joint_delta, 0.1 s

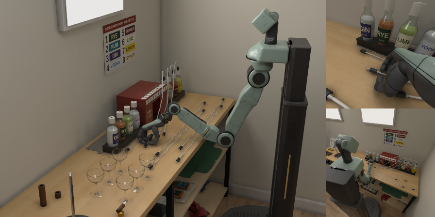R joints -3 17 108 14 -83 22, 670 128 -2, 5 44 -90, 99 -12 0, 7, tips 23 38 128, 24 75 131, 8 52 89, -14 48 80. Torso joints 516. Base. Camera 155 2368 1125, 17 -91 -37, -98 -19 0

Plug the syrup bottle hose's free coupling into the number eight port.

R500499499499501500498t499502500i500496500m500500500r500500499 B500500500
